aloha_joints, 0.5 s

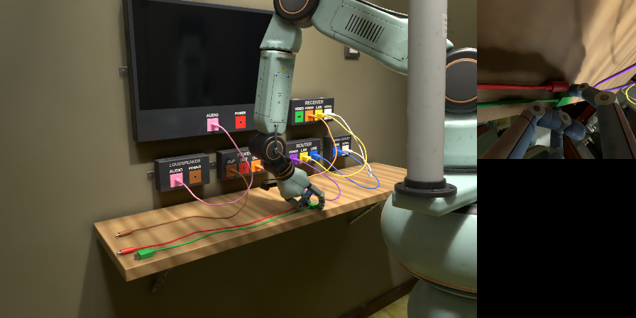R joints -30 51 118 125 -45 -6, 333 51 807, -1 -63 -78, -2 -78 63, 38, tips 0 28 102, 23 13 147, -23 13 147. Torso joints 312. Base. Camera -368 763 1171, 81 -54 -22, -56 -83 -1
[-0.526, 0.892, 2.064, 2.190, -0.777, -0.099, 0.27, 0.000, 0.028, 0.102, 0.023, 0.013, 0.147, -0.023, 0.013, 0.147, 0.312, 0.000, 0.000, 0.000]

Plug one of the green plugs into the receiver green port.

[-0.533, 0.893, 2.055, 2.203, -0.783, -0.109, 0.27, 0.000, 0.029, 0.102, 0.023, 0.013, 0.147, -0.022, 0.013, 0.147, 0.312, 0.000, 0.000, 0.000]
